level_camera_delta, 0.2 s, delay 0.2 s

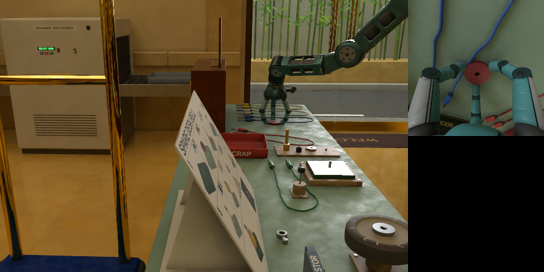R 289 428 1610, 0 100 0, -7 0 -100, 53, tips 0 -32 152, 32 18 152, -31 18 152. Base. Camera 1323, 0 29 96, 100 0 0

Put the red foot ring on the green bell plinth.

R501502500500500500482t500505500i494497499m506496499 B500500500
